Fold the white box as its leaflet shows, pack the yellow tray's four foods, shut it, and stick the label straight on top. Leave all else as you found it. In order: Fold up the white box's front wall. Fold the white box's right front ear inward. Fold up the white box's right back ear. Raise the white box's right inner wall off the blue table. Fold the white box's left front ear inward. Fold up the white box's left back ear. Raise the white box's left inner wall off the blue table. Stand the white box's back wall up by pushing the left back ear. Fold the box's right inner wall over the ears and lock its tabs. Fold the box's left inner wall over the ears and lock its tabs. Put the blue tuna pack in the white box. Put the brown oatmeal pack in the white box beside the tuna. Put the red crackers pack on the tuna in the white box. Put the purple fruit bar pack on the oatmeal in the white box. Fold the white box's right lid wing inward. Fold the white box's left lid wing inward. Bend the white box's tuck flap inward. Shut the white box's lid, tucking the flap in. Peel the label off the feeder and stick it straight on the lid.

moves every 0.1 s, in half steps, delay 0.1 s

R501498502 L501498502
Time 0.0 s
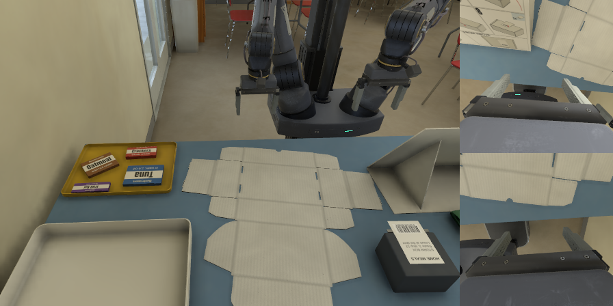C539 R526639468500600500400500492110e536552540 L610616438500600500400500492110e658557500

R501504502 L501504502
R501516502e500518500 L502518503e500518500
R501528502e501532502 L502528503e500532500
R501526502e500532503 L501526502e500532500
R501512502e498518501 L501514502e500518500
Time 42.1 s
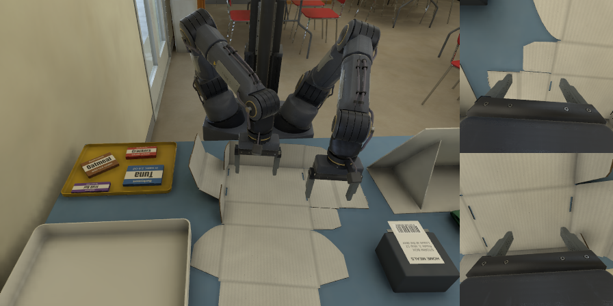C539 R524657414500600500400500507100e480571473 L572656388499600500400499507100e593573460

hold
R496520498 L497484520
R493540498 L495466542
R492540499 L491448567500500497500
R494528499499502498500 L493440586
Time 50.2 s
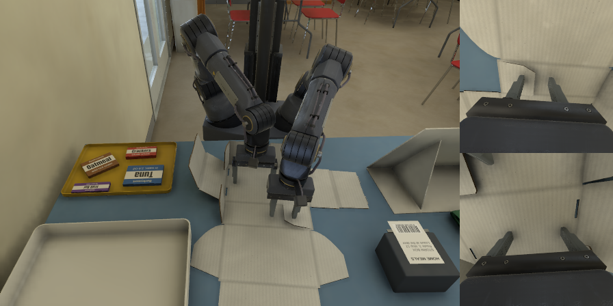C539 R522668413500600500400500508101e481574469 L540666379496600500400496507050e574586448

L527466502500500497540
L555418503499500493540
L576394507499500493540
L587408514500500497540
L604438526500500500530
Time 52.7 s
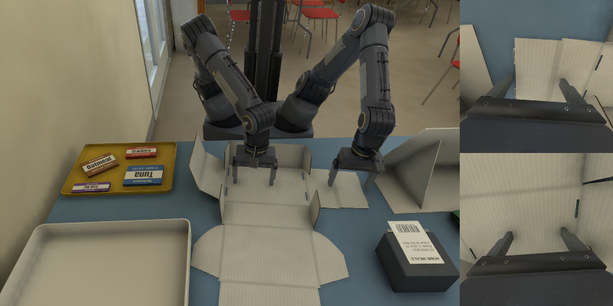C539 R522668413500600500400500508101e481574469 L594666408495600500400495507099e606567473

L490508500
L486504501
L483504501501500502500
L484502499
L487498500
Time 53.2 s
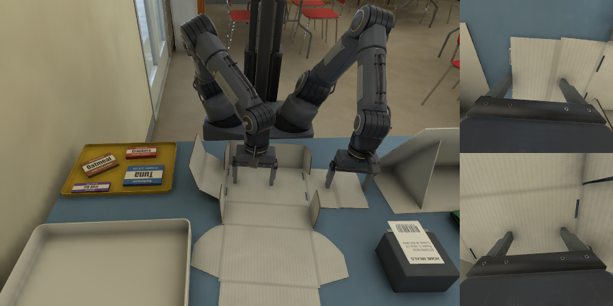C539 R522668413500600499400500508101e481574469 L593668408497600500400497507100e604567472

L487490500
L483468501500502510500
L476448501501502514500
L463438501500500513500
L451438502501500507460
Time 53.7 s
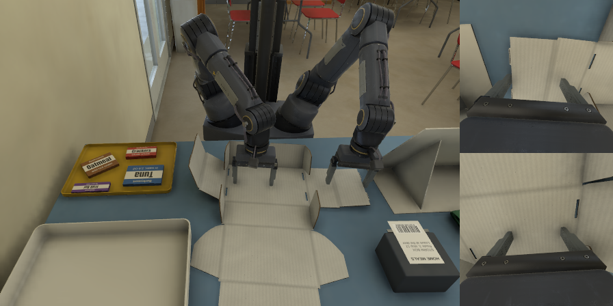C539 R522668413500600500400500508101e481574469 L592662408493600501400493507101e606566475

L440452504500502500460
L437470503499502493460
L451486502499500488460
L467498503500500490460
L491510502501500494460
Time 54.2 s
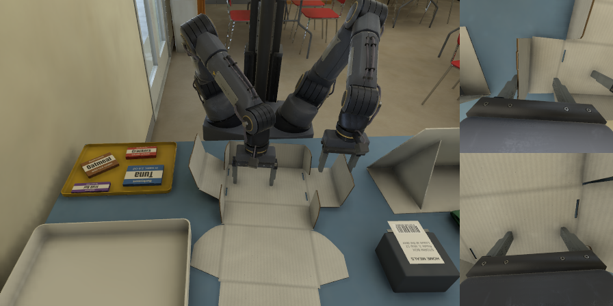C539 R522668413500600500400500508101e481574469 L580651409498600500400498507063e601563478

L512520499499500498460
L522524498500500500469
L524520499501500502474
L519516498
L507516499
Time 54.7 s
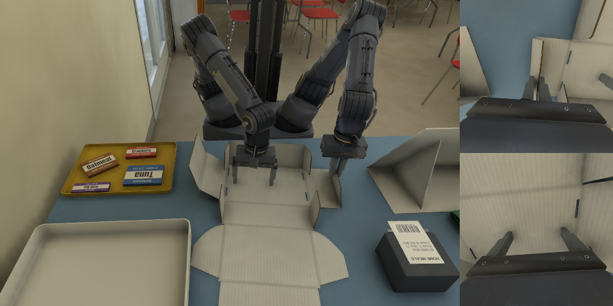C539 R522668413500600499400500508101e481574469 L584655408501600500400501506004e601564477

hold
L493516501
hold
hold
hold
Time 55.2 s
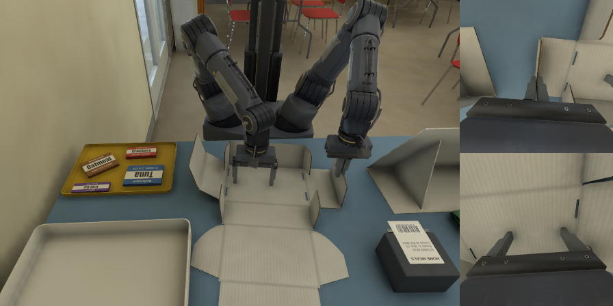C539 R522668413500600499400500508101e481574469 L585655408502600500400502507002e602564477

L488488501
L483460501
L468436502501500504500
L454428503
L432432504
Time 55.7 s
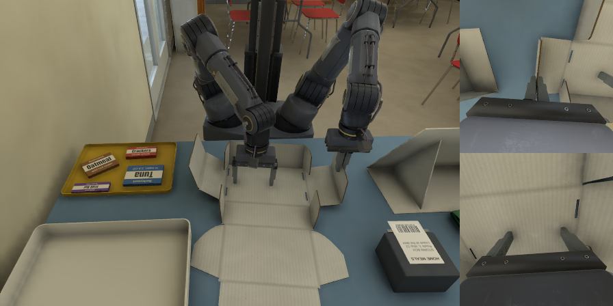C539 R522668413500600499400500508101e481574469 L582646409503600500400503507002e601562480

L418446505
L408468505
L410488504499500508514
L438502502
L476510501
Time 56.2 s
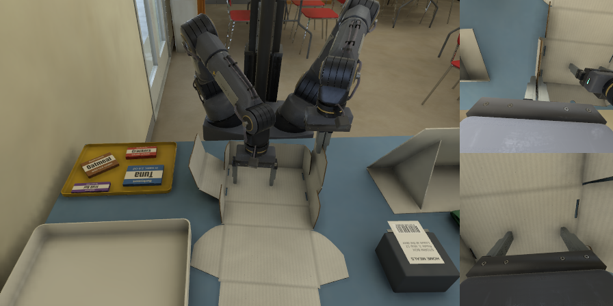C539 R522668413500600499400500508101e481574469 L565633410503600500400503507002e595561479

L494512499
hold
L499502498500500503500
L499494498500500503540
L504476499498500501540
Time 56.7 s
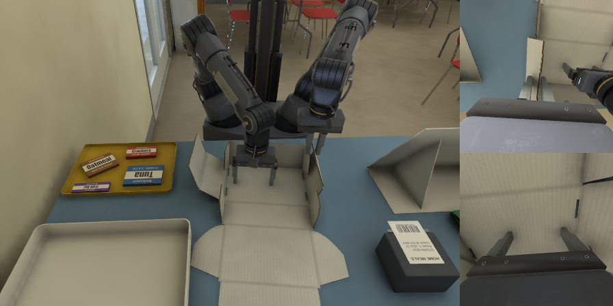C539 R522668413500600500400500508101e481574469 L562635410501600500400501507016e595562479

L509456498500500500540
L502450499500500500540
L492456499500506500540
L493472488500534500536
L499488476500566500500
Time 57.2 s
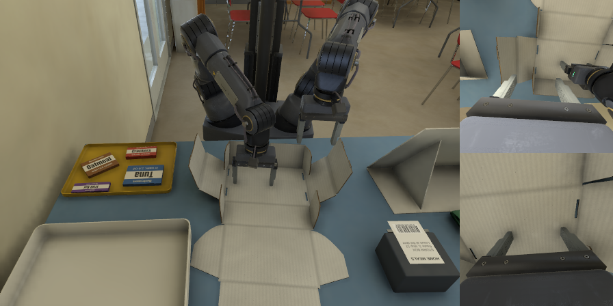C539 R522668413500600499400500508101e481574469 L562624410500600500401500512095e595561479

L500500467500580500500
L499508463500582500500
L499522453499582498500
L498534446499584498500
L498542441497582500500
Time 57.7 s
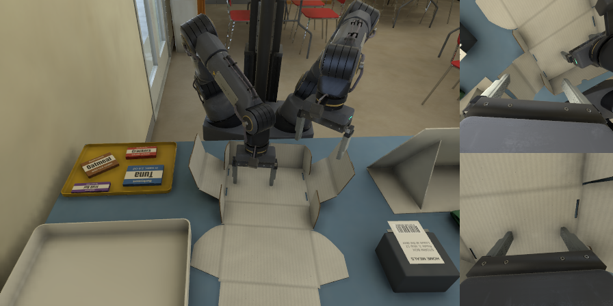C539 R522668413500600500400500508101e481574469 L562625400500600500430500571109e594565471

L498546438497580500500
L498556436497580500500
L499562437497576500500
L499562453500550500500
L498554471504522499500
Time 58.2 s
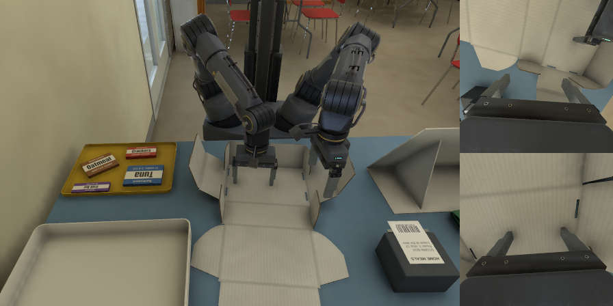C539 R522668413500600500400500507101e481574469 L561641382500600498502502600109e592579454

L500532487
L500514497
hold
hold
hold
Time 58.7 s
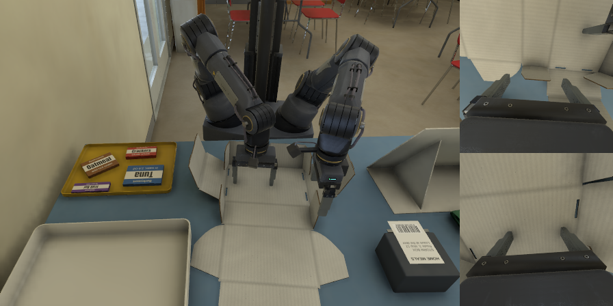C539 R522668413500600500400500508101e481574469 L561647380500600500507500600109e591581451

L498518501
L500538503
L502552509
L504552515
L504532522498500501500
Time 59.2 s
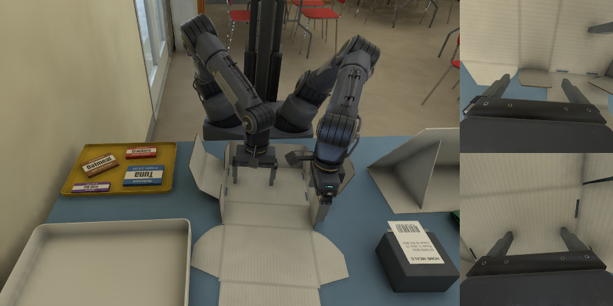C539 R522668413500600500400500508101e481574469 L561657382500600500507500600109e593582451

L502500526
L500474530506500501500
L501460534513500500500
L503456546517500499500
L502456559520500497500
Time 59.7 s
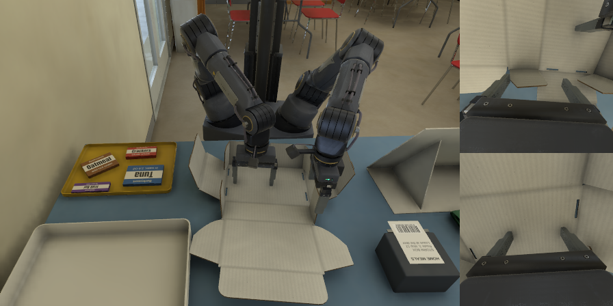C539 R522668413500600500400500507101e481574469 L562650389500600506507494600110e595577456

L503464566522502498500
L505476572522502498500
L505492569519500498500
L505504565516500498500
L502514559
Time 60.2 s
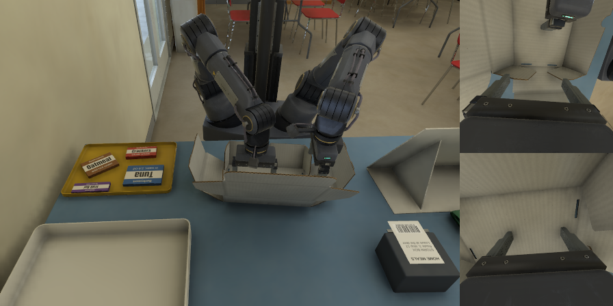C539 R522668413500600500400500507101e481574469 L563644406501598519507481598110e598572463

L499522551507500499488
L499526541500500500500
L497526532491502502476
L497524515493502501500
L496520501502502499462
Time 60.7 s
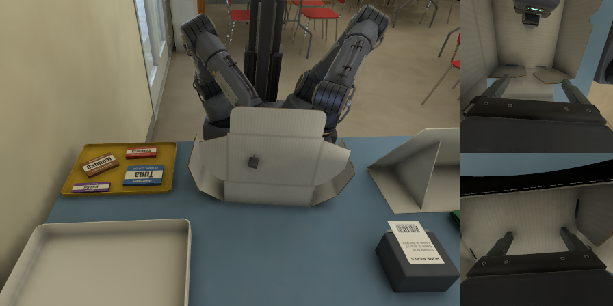C539 R522668413500600499400500507101e481574469 L563647414500599512507488599110e601567470

L492518493503502500500
L492520493501502502460
L493520498496502501472
L496520498490502500473
L496518495493502501500
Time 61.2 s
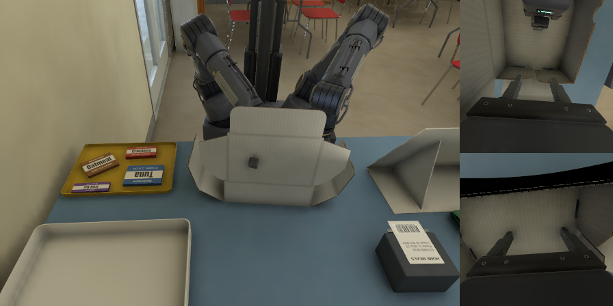C539 R522668413500600500400500507101e481574469 L562650411500600502507498600046e601566472

L497514492497500500500
L498514491
hold
hold
hold
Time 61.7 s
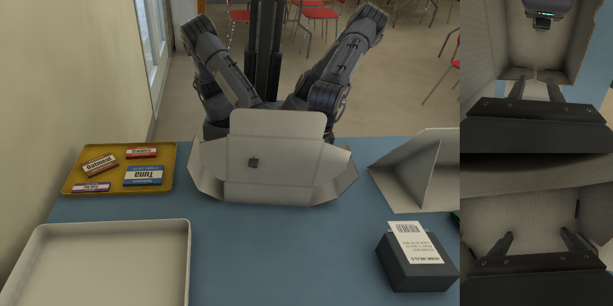C539 R522668413500600499400500507101e481574469 L562650410500600500506500600044e601566472

R500508503
R500480503500500500460
R496426505490500500460
R491376507480500500460
R473362508478500502500
R452368507478500502460
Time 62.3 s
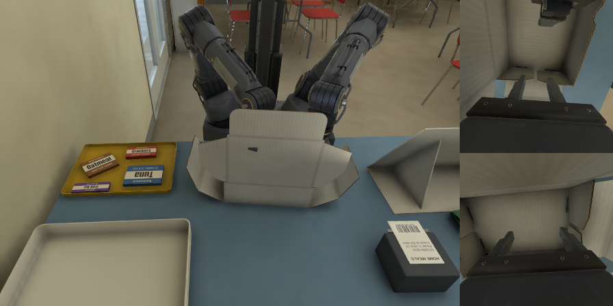C539 R521650414500600490400501507082e477565482 L562650409500600500507500600044e601566472

R422388504478500502460
R395408505480500503463
R376446507487500503500
R362474508491500502500
R358496509493500501500
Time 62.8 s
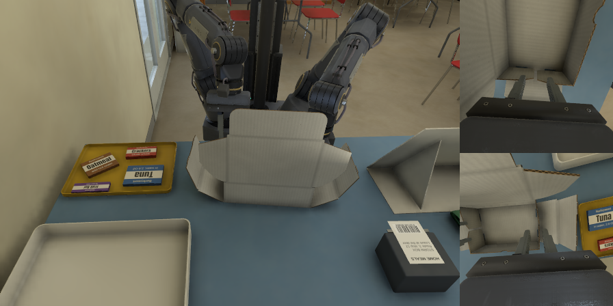C539 R495626415498596474400500507023e463559503 L562650409500600500507500600044e601566472

R359508510493500501500
R375534511494500502500
R393566509494500502500
R431604505494500502500
R474616502496500501500
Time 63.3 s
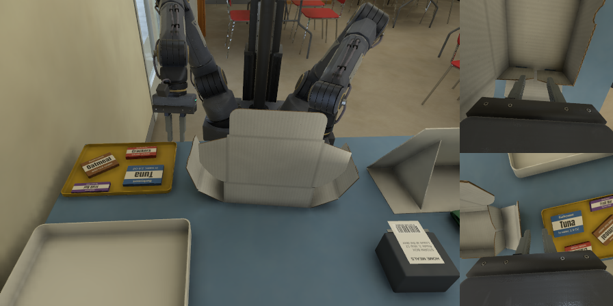C539 R461636417498595468400500507023e456560510 L562650409500600500507500600044e601566472

R530564500497500500500 L501514502501500502500
R569500497497502500521
R583460496497500490500
R580452496494500476540
R592470495490502467500
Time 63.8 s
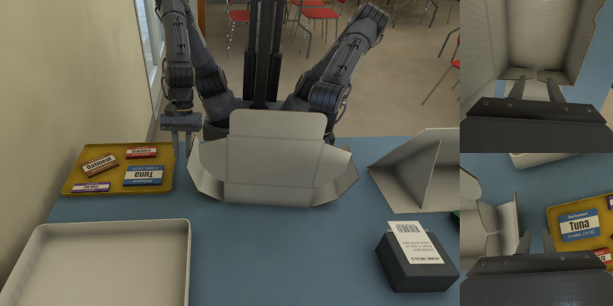C539 R471644417501594465400503507023e457560508 L562650409500600500507501600045e601566472

R608496492488502461540
R611516493488502459530
R604526493489502460510
R592524495492500473500
R576522497494500492482
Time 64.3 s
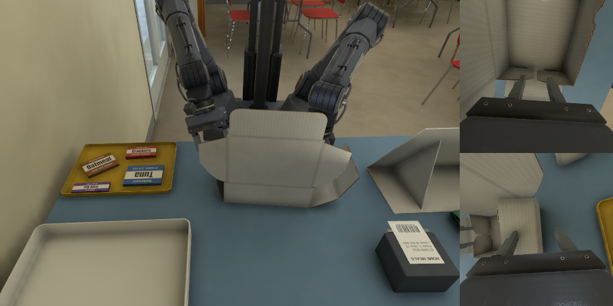C539 R500645414533583455409540507076e458560505 L562650409500600499507501600044e601566472

R541526501499500516500
R510534503503500536488
R496538501502500542500
R493536501502500539483
R486536501504500532500
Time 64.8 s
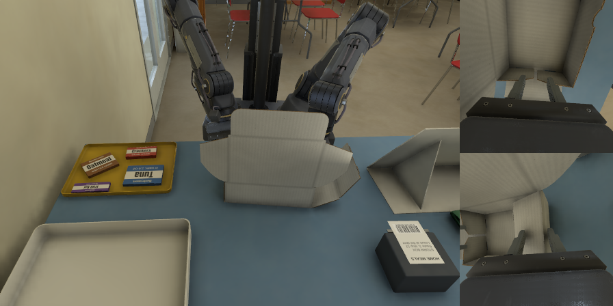C539 R507651414516588454403521507046e467559500 L562650409500600499507501600044e601566472

R487534503503500523490
R481530502502500516490
R480528503501500512490
R478530502502500506490
R480528497502502503493
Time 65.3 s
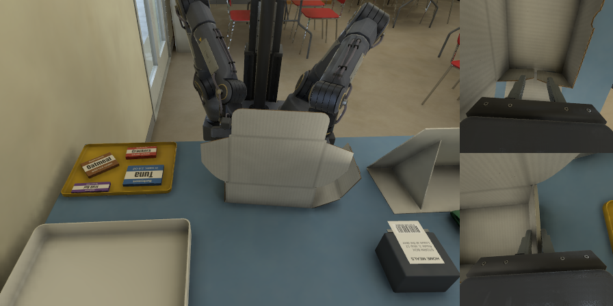C539 R504657414498589455400502507016e475559496 L562650409499600499507501600045e601566472

R483522498502502503500 L501508502
R487516500 L501504502
R490520500 L500502503
R490530500501500502497
R491532502501500502506
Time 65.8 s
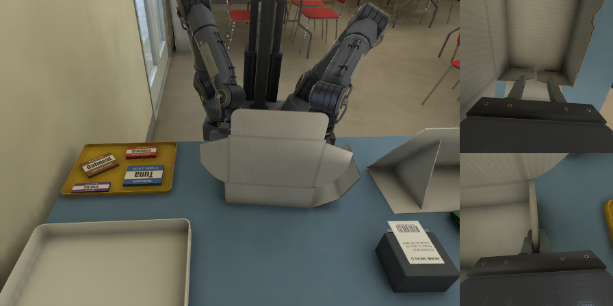C539 R502661414498590456400501507010e476560494 L562649409500600500507500600045e602566472

R492538503
R495540504e504510476
R495540504e504510476
R494536502
hold
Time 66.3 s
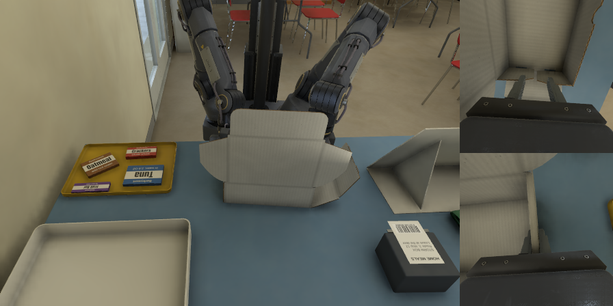C539 R502665414497590457400500507010e477561491 L562649409500600500507500600045e601566472

hold
hold
hold
hold
R496512498 L504474505494500499500
R497498500 L506442511487500500500
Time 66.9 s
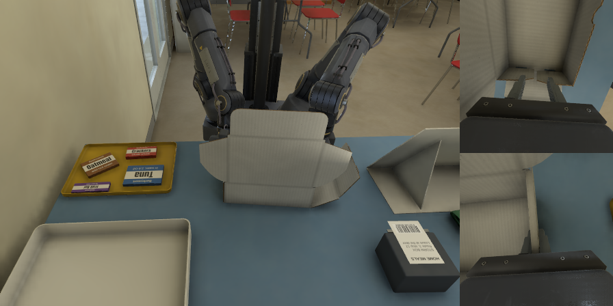C539 R502665414497591459400500507009e476561491 L562648410500600499507501600045e602565474

R490494503 L499420528481500502500
R479494506 L495420542480494503478
R468498514 L507438538483464508500
R461500518 L526458523488430514500
R457500520 L537468515491414517500
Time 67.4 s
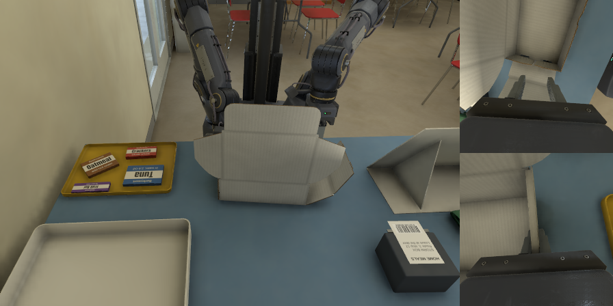C539 R497664416497590456400500507009e474560494 L564631417498599483487516598045e606560490

R457500520 L540472509492414519500
R465500517 L549480505492412519500
R476502511 L560488496493412521500
R488510507 L572498485496412524500
R495518504 L578514480494416525500
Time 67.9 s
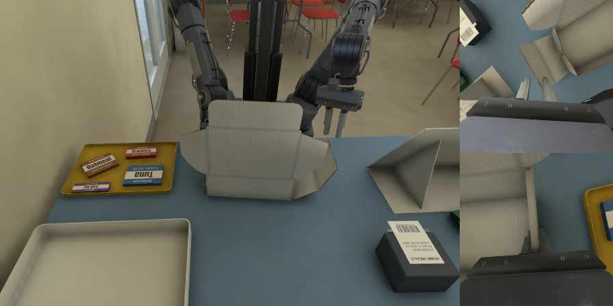C539 R489664420497590457400500507009e469559499 L578626417497596474417513554023e611558503

R497520502 L575550480493428521500
L565586485492446516500
L544614491493470508500
L517620499494490502500
L464560505
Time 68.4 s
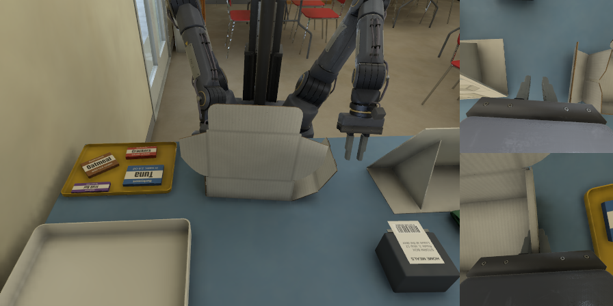C539 R489665420498591459400500507009e468559498 L594650413498594466400500506023e612559500

R495516504 L419484510498502501520
L405444511499502511500
L408438508497500522540
L399460507496500534500
L391492509495500539530
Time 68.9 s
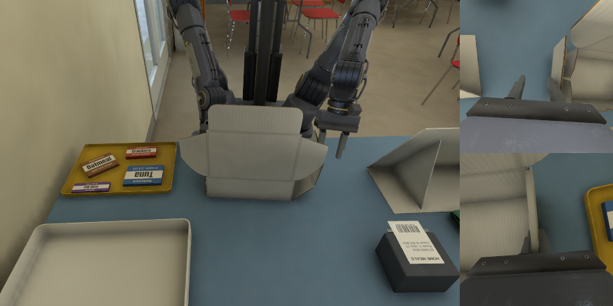C539 R489665420498591459400500507009e468559498 L573641414487592464401488506053e611558501

L391516509495498542500
L399526510495498539495
L409524510495498526500
L426520509495500509482
L456526506496502485500
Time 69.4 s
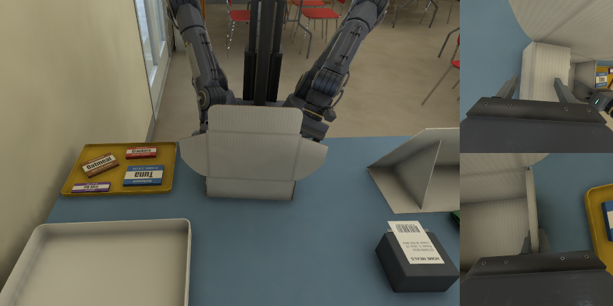C539 R489665420498591459400500506009e468559498 L545646416460582459409459506069e608559495

L492532503496500465477
L500538503498500458500
L500540503499502463482
L506540501500502470500
L506538501500502480490
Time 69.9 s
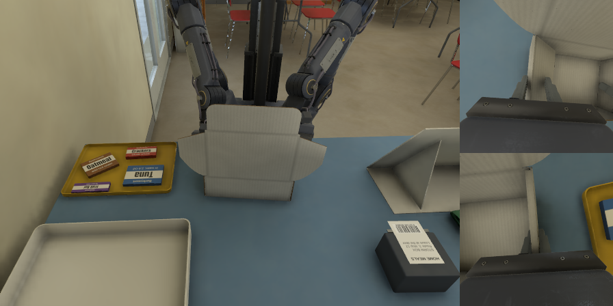C539 R488665420497591459400500508009e468559498 L546654416490589456401492507032e596558490

L510536500500500487490
L511530501501500492490
L512526499501500494488
L510528497502500499491
L506522495501500502494
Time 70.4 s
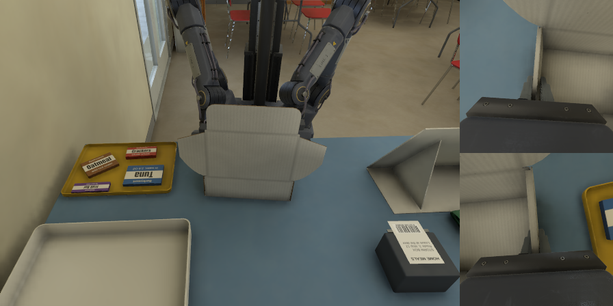C539 R488665420497591459400500508009e468559498 L549659416497590456400500507013e592558487

hold
hold
hold
L502518499502500499497
L502528499
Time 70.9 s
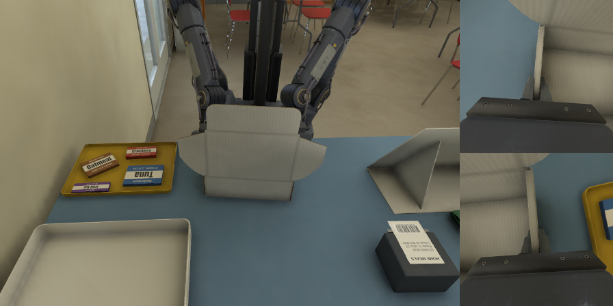C539 R488665420497591459400500507009e468559498 L549660416496590456400500507009e592558486

L502538499
L503542500503500500503
L503542500503500500497
L503540500
L503538500
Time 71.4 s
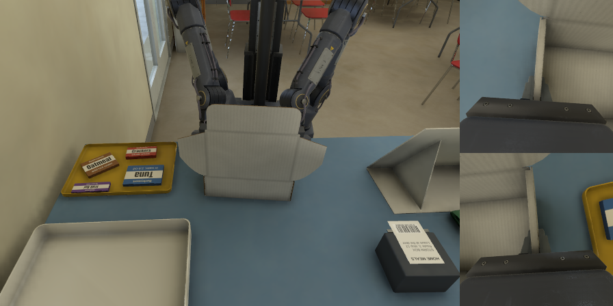C539 R488665420497591459400500507009e468559498 L549665416497590457400500507010e589559483

L502532499
L500532497496500501507
hold
L502530496496500501500
hold
L502530496
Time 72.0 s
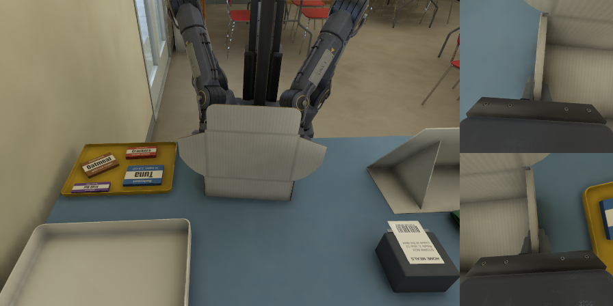C539 R488665420497591459400500507009e468559498 L549665416497591459400500507009e589559483

hold
hold
R501506494494500499511 L501512492493500501510
R498496491494500499517 L500498487493500501516
R500494490 L501496484
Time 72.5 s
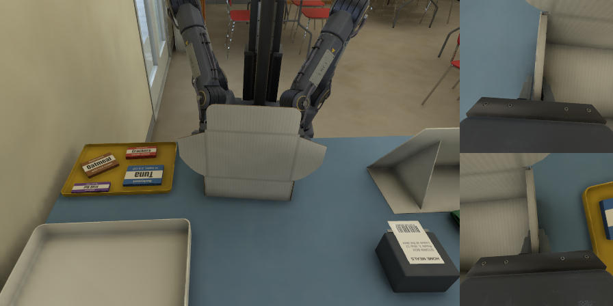C539 R488665421497591459400500507009e468559498 L549665416497592460400500507019e590559483

L503498490
L503500498
hold
hold
R500496503 L503498500
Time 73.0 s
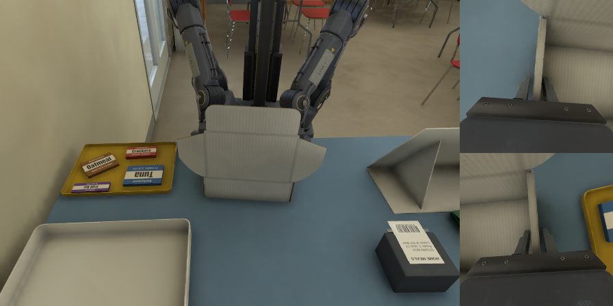C539 R488664419497590457400500508026e468559499 L549664415497590457400500507025e589559483

R501470507503500500500 L502470506502500499500
R503436513507500499540 L503436513506500498534
R496406518520504500540 L503414518510502500500
R485396517532512496540 L506410518510506500500
R457418510533532490540 L511420514507526499500
